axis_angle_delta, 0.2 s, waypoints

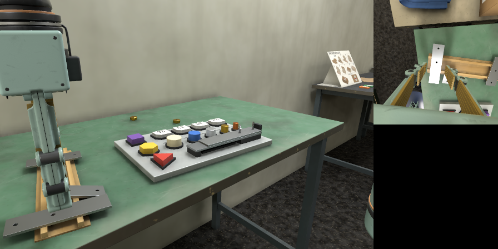R 831 -370 925, -1 0 -100, -17 -99 0, 66. Base. Camera 891 66 1153, -58 -76 -31, -79 61 0

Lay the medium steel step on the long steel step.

position: 0.1 -0.1 -0.8; rotation: -0.02 -1.00 0.03 1.0
